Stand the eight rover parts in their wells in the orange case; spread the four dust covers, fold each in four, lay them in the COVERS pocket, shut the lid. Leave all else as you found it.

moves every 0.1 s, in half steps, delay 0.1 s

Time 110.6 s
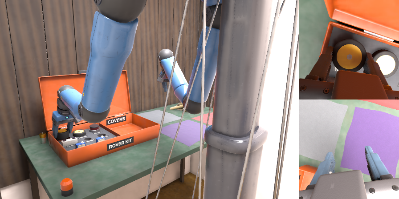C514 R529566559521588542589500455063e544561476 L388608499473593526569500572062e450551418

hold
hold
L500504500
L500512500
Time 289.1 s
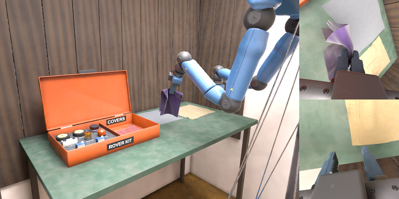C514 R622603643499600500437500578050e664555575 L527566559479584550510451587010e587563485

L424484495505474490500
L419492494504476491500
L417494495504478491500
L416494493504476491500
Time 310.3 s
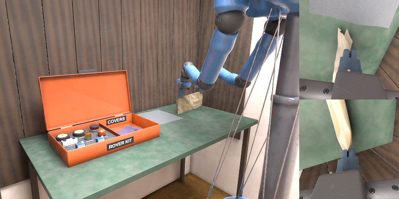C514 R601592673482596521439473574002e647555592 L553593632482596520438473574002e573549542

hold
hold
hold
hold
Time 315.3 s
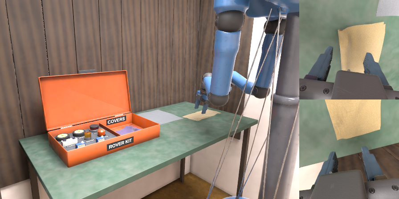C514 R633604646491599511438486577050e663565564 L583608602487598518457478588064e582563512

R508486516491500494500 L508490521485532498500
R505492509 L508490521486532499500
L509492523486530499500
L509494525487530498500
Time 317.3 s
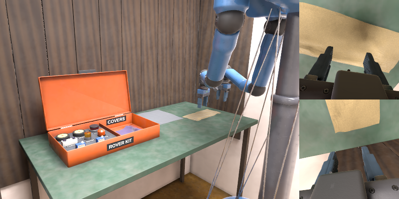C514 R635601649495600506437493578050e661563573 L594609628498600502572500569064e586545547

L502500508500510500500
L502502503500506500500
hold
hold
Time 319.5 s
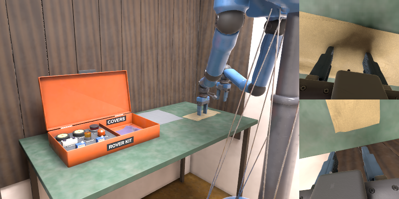C514 R635601649495600506437493578050e661563573 L594624630500600500576500565061e587538555

hold
L500502500500500500497
hold
L500502500500500500497
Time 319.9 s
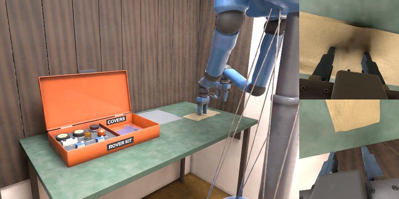C514 R634601649495600506437493578050e661563573 L594624630500600500576500565055e587538555

hold
L500502500500500500497
hold
L501502497500500500497
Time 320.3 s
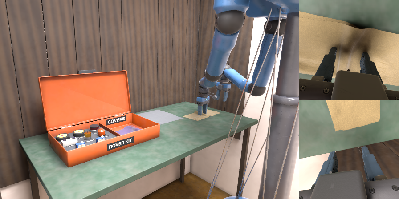C514 R635601649495600506437493578050e661563573 L594624630500600500576500565050e587538555

hold
L500502500499500498497
hold
L500502500500500500497
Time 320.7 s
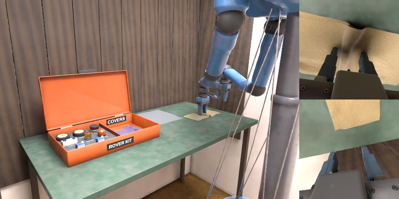C514 R635601649495600506437493578050e661563573 L594624630501600500576500565044e587538555

hold
L500502500500500500497
hold
L499502498500500500497
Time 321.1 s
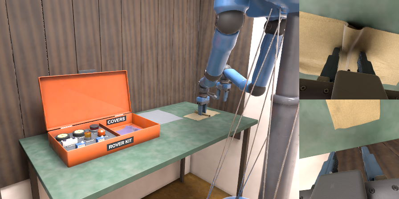C514 R635601649495600506437493578050e661563573 L594624630500600500576500565039e587538555

hold
L502502499500500500497
hold
L500502500500500500497
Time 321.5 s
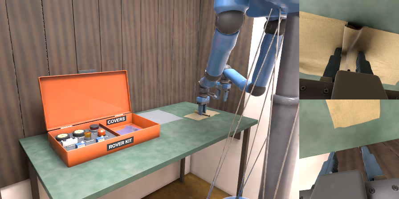C514 R635601649495600506437493578050e661563573 L595624630500600500576500565033e587538555

hold
L499502498500500500497
hold
L499502498500500500497
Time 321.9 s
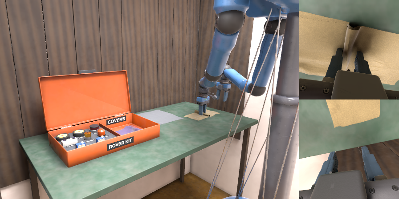C514 R635601649495600506437493578050e661563573 L594624630500600500576500565027e587538555

hold
L502502499500500500497
hold
L500502500500500500497
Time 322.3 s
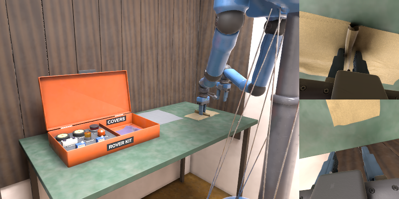C514 R635601649495600506437493578050e661563573 L595624630500600500576500565022e587538555

hold
L499502498500500500497
hold
L500502500499500498497
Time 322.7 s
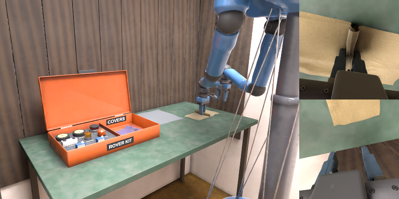C514 R635601649495600506437493578050e661563573 L594624630500600500576500565016e587538555

hold
L500502500500500500497
hold
L502502499500500500497
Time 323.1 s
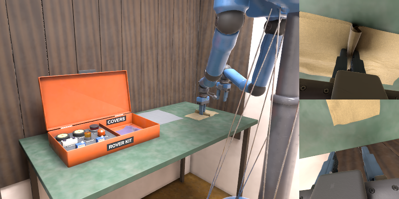C514 R634601649495600506437493578050e661563573 L594624630500600500576500565012e587538555

hold
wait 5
L499502498500500500495
L499502498500500500495
L500502500500500500495
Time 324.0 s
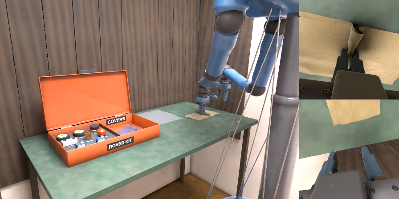C514 R635601649495600506437493578050e661563573 L594623630500600500576500565010e587538555

L500500500
L500486500
L500470500
L500448500
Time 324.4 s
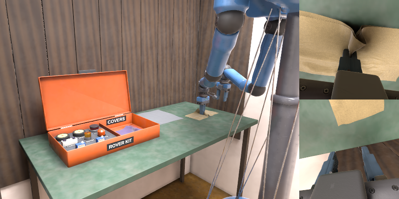C514 R635601649495600506437493578050e661563573 L594622630500600500576500565003e586539554

L502432499
L499420498
L499416498
L499414498504498495500
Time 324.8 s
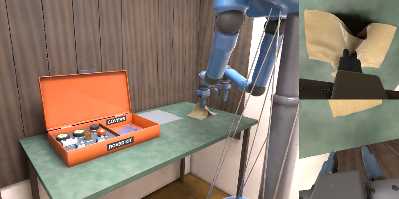C514 R635601649495600506437493578050e661563573 L594608630500600501576499565003e586543550

L496414498509496488500
L489416493514494484500
R499498498 L480420487514492484500
L468436478513486487500
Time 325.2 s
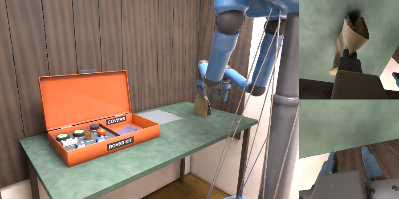C514 R635601650495600506437493578050e661563573 L593589629508599508574489566003e584546546

L453450470514478489500
L443466460515474491500
L435476455515472493500
L432480455514472492500
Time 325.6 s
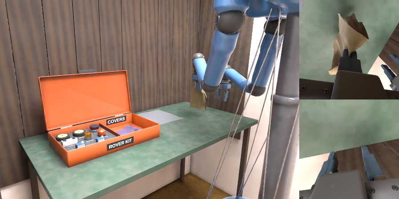C514 R634601649495600506437493578050e661563573 L584578622514597521562475574003e578553537

L432480455514472492500
L432480455515472493500
L432480455515474493500
L431480456515474493500
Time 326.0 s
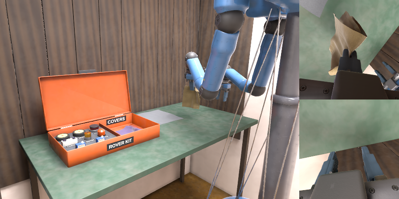C514 R634601649495600506437493578050e661563573 L569573612514593535543463582003e573559524

L431480456512472493500
L431482456512472493500
L431482456515472493500
L428484455513474494500
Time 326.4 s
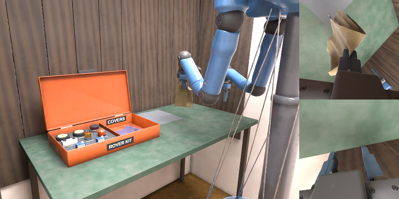C514 R634601649495600506437493578050e661563573 L553569602511588547523452585003e571562513

L427486454508474498500
L428488455503476498500
L426490456500476500500
L425492455498476501500
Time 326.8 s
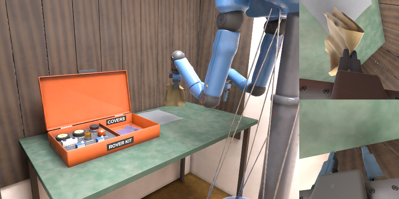C514 R634601649495600506437493578050e661563573 L537565592504584555504445584003e570563506

L425492455498478501500
L425492455500478500500
L423494456501476502500
L423494456499476503500
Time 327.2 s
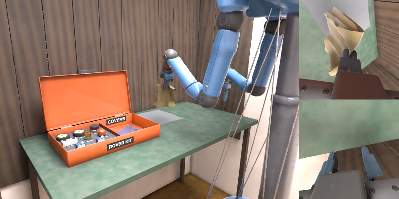C514 R634601649495600506437493578050e661563573 L520564582494584554490446583003e567563504

L423492456498478501500
L425492455500478500500
L425494455500476500500
L423496456500476500500
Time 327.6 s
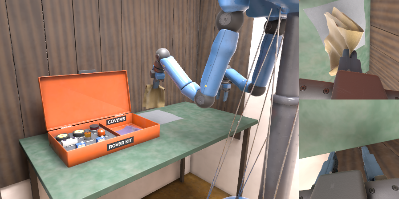C514 R634601649495600506437493578050e661563573 L503562572485584552476445580003e562563503

L422498457498478501500
L421500459498478501500
L420504462497480499500
L421508467496484498500
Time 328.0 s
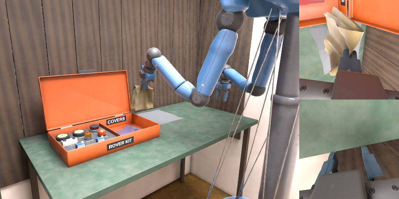C514 R634601649495600506437493578050e661563573 L485562562476584549462446575003e555561503

L420512469496488498500
L419516472494488499500
L422518476494488499500
L427516477494490499500
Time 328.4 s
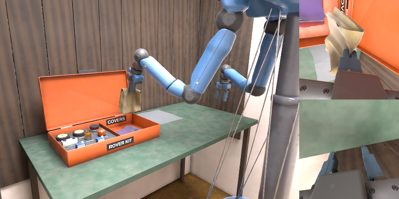C514 R634601649495600506437493578050e661563573 L467565555473586543453449572003e545557504

L434514477496490498500
L445512482497492499500
L457510487497494499500
L469506491497494499500
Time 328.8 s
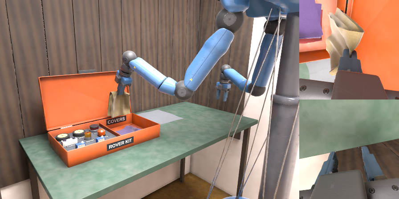C514 R634601649495600506437493578050e661563573 L452568551472588539447452570003e536553505

L478504495
L488502496
hold
hold
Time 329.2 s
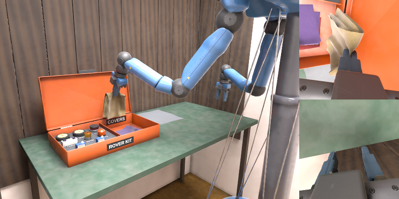C514 R634601649495600506437493578050e661563573 L447570549471588537445453569003e533551505

hold
hold
hold
hold
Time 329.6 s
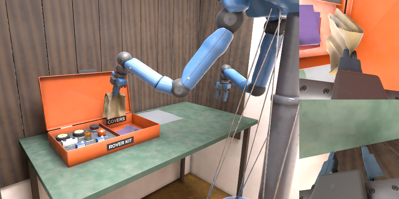C514 R634601649495600506437493578050e661563573 L447570549471588537445453569003e533551505

hold
hold
hold
hold
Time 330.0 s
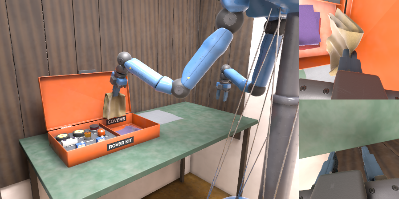C514 R634601649495600506437493578050e661563573 L447570549471588537445453569003e533551505

hold
L501512502501500502500
L501528502
L501542502504498502500
L501548502505498504500
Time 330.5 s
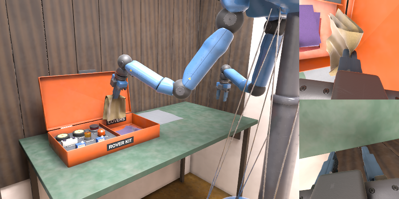C514 R634601649495600506437493578050e661563573 L447574550470588537445452569003e534552505

L501554502505500504500
L502552499505500504500
L507548493
L513540487502500503500
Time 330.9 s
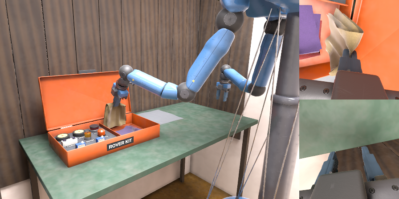C514 R634601649495600506437493578050e661563573 L447586550468586540446448567003e540555503

L522528475
L531516462
L535510457
L533512458
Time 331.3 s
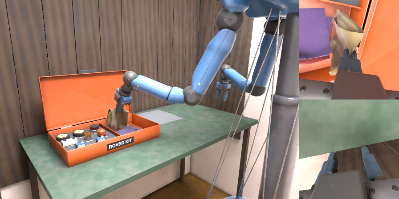C514 R634601649495600506437493578050e661563573 L453591543466585541447447566003e547559499

L532516461
L532522461499500498500
L531526462
L529528463499500498500
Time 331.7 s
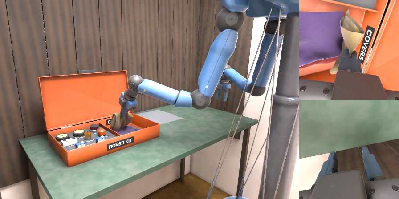C514 R634601649495600506437493578050e661563573 L460596534467585541447448566003e555562495

L528530466498500497500
L525534468496500498500
L524540471
L523542472497500499500
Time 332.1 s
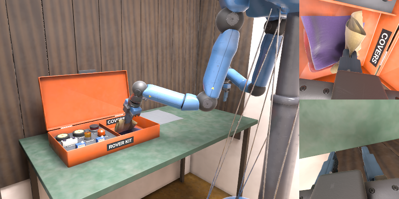C514 R634601649495600506437493578050e661563573 L466603527468586539446449567003e562564493

L519540477
L515534482499500498500
L509526488498500497500
L505518492
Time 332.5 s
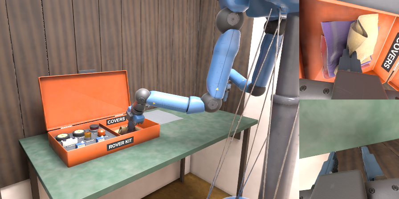C514 R634601649495600506437493578050e661563573 L470611522469587538446451568003e567564491

L502510496
hold
hold
hold
L506496494500500500525
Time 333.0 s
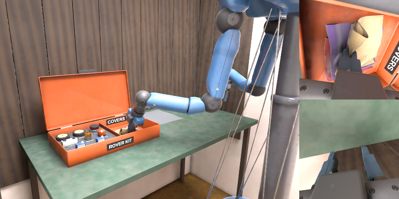C514 R634601649495600506437493578050e661563573 L470613521470587538445452568003e567565491

L510494489
L510494487
L510494487
L509494488
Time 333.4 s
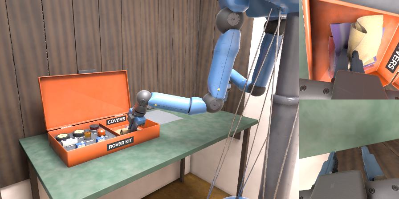C514 R634601649495600506437493578050e661563573 L472612519470587538445452568017e569565491

L508494490
hold
hold
hold
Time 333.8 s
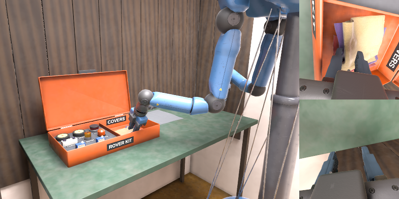C514 R634601649495600506437493578050e661563573 L473611517470587538445451568028e571565491

hold
R492500498 L502484496
R482500497 L506466494497498499500
R472500496499500498500 L512446493495498496500
R464500494 L517436497494500494500
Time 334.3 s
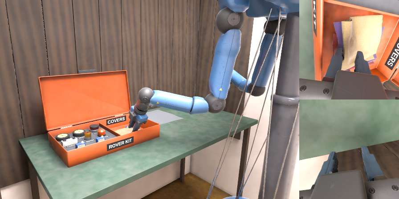C514 R632601649495600506437493578050e660563573 L474608517470588537445452568028e571565491

R456502494499502498500 L534446524491500494500
R448502492 L551464553488500491500
R443502491 L558480568488500488500
R439500493498500501500 L558490575488500488500
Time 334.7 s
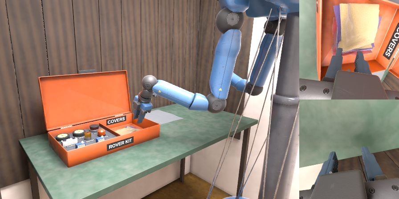C514 R623602648497600505438494578050e657563575 L481596522474592530442460571028e572565491

R438500491497502499500 L559496577488500488500
R438500491 L557496578488502488500
R438500491 L552498581489502490500
R438502491497500499500 L548502586490500492500
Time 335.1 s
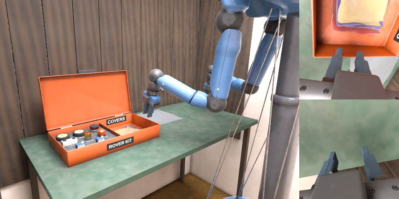C514 R609602646498600504439496579050e652561578 L494595539482596521439472575028e573565493

R438502491 L542506587492502491500
R438500491497502499500 L537510590493502493500
R438500491 L532512591493502493500
R438500491 L532512591493502493500
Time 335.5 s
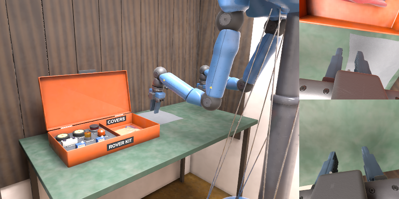C514 R595602644499600502439498579050e645559581 L504596558487598514439481577028e569564500

R441500492500500500500 L531512589493502493500
R445500491499502498500 L531512589493502493500
R451500493 L532512591494502494500
R454500493498500501500 L531510589494502494500
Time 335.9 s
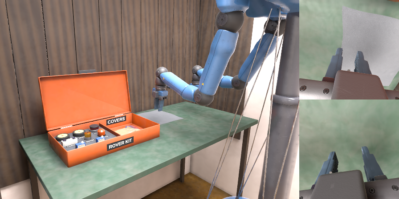C514 R582603642500600501440499580050e637555584 L511599578493599508439490578028e563561512

R461500494498500501500 L528510579494502494500
R466500495 L525508571494502494500
R472500496 L522506559497500495500
R476500496 L518504548498500497500
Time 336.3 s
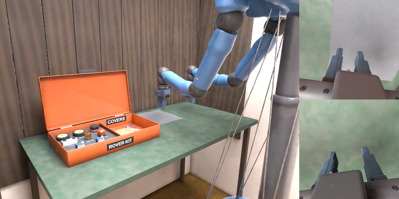C514 R573603641500600501440499580050e631552587 L518602596497600502440497580028e559555526

R481498495499500498500 L512504535
R486498497 L509502525499500498500
L505502511
hold
